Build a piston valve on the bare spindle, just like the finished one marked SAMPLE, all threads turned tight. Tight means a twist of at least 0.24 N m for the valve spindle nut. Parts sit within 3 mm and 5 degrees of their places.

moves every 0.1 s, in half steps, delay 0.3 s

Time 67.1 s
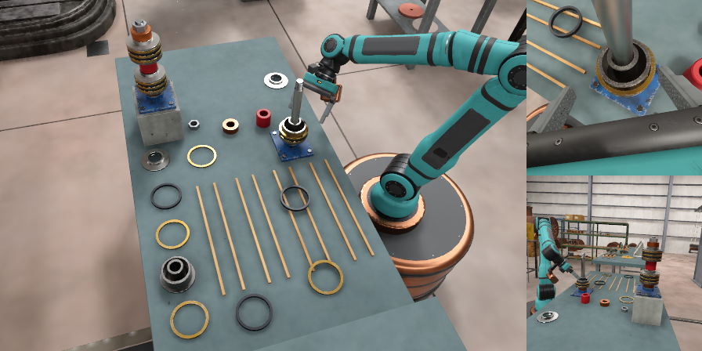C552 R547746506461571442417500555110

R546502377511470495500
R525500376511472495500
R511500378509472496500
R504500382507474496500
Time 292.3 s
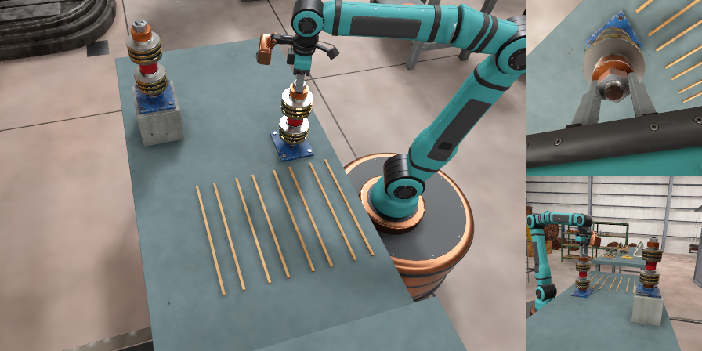C552 R535711501500600499481500402036

R502498499502636499500
R502498499500634500500
R502498499500634500500
R502498499500634500500
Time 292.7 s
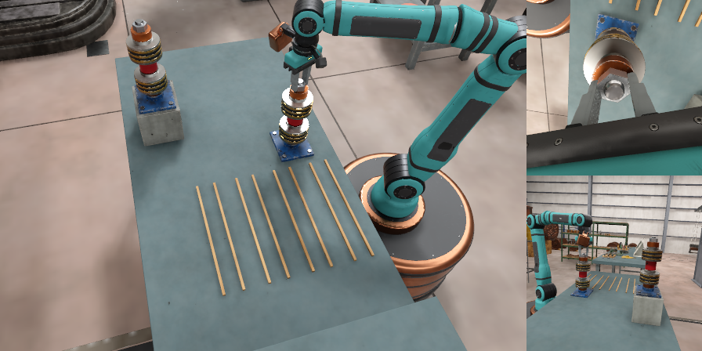C552 R535711501500600499420500440036

R502498499500634500500
R502498499500620500500
R502498499500598500500
R502498499500574500500
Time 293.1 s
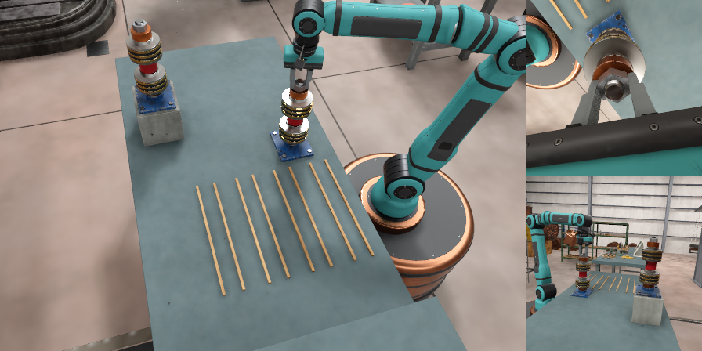C552 R535711501499600500400500510036

R502498499500556500500
R502498499500540500500
R502498499500528500500
R502498499500518500500
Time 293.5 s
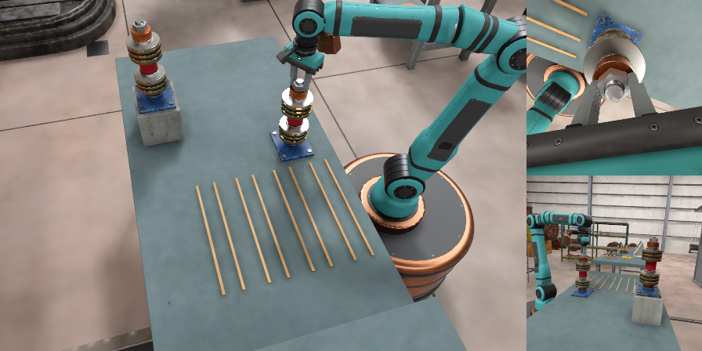C552 R536711501499600500423499564036

hold
hold
hold
hold
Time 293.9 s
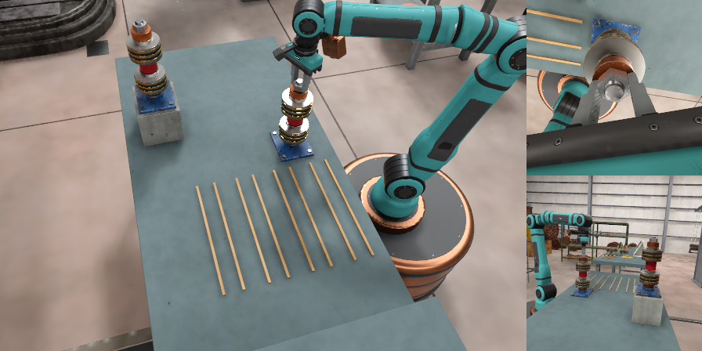C552 R536711501500600500436500577036

R502498499500502500534
hold
hold
hold
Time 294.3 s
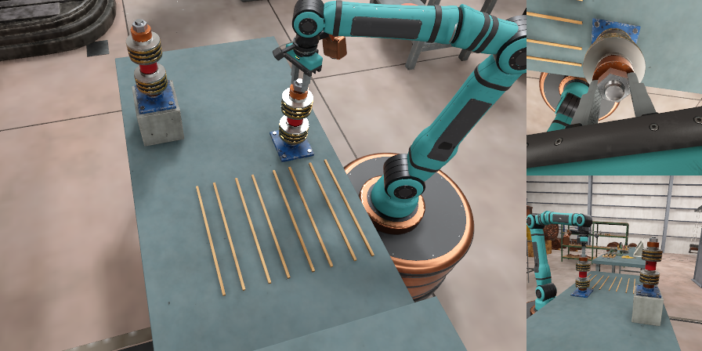C552 R536711501500600500437500578036

R503486501
R503462501
R501432502
R501402502
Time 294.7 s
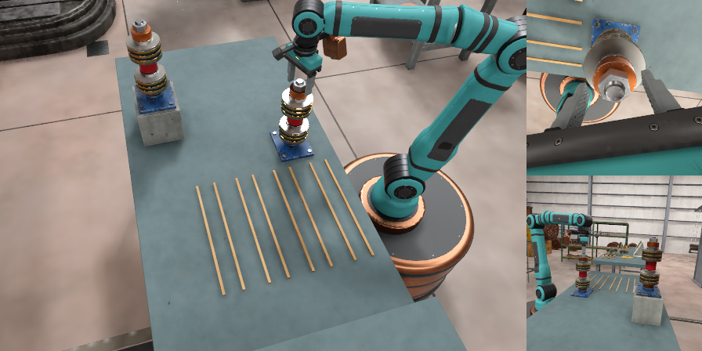C552 R535711501500600500438500578070

R503386501
R503384501
R504394498
R502412499
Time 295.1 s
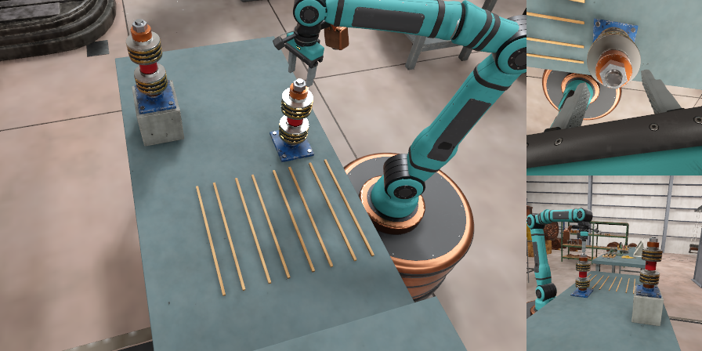C552 R535701501500600500438500578070

R502434499
R503460501
hold
hold
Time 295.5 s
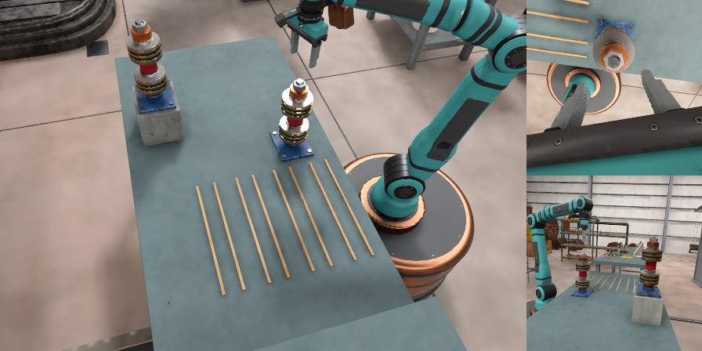C552 R535685501500600500438499578070

hold
R502498499
hold
hold
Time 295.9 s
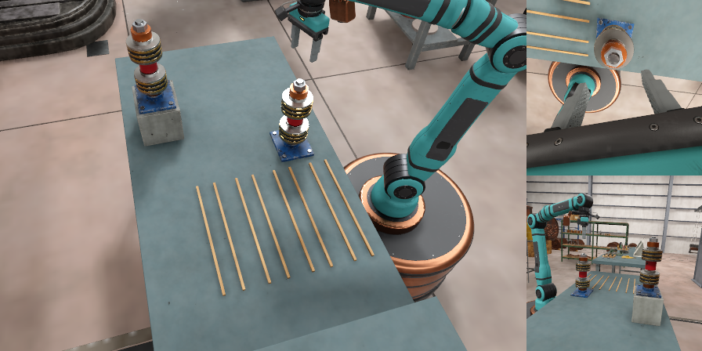C552 R536681501500600500438500578070

hold
hold
hold
hold
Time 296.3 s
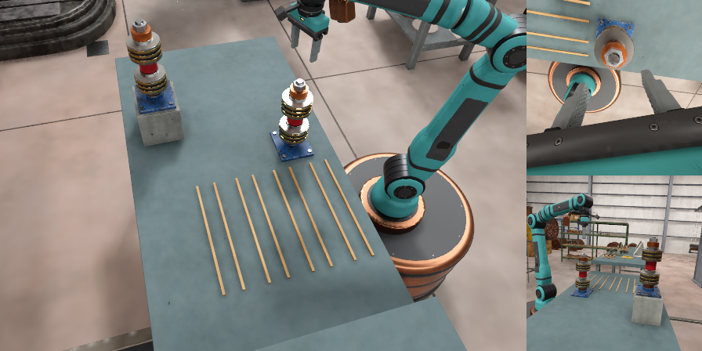C552 R535681501500600500438500578070

hold
hold
hold
hold
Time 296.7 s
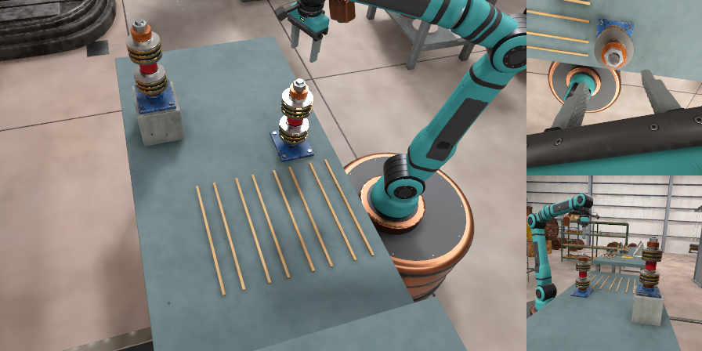C552 R535681501500600500438500578070

done
